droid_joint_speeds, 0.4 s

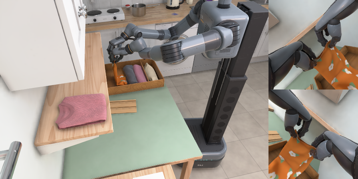R joints 29 29 -23 97 35 -50 7, 695 -117 1040, 33 21 -92, 80 45 39, 0, tips 18 42 121, 24 58 124, 6 58 123, -14 43 57. L joints 80 39 -97 95 15 -57 105, 676 -28 1040, 38 -6 -92, -92 10 -38, 0, tips 17 -41 122, 24 -57 124, 6 -56 123, -14 -43 56. Torso joints 749. Base. Camera 509 1063 1699, 3 -77 -64, -100 -1 -5

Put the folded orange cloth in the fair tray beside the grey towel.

[0.07, -0.09, -0.05, -0.30, 0.02, 0.25, -0.12, 1.00, 0.000, 0.000, 0.000, 0.000, 0.000, 0.000, 0.000, 0.000, 0.000, 0.000, 0.000, 0.000, -0.10, -0.11, -0.05, -0.29, -0.17, 0.18, 0.10, 1.00, 0.000, 0.000, 0.000, 0.000, 0.000, 0.000, 0.000, 0.000, 0.000, 0.000, 0.000, 0.000, -0.001, 0.000, 0.000, 0.000]
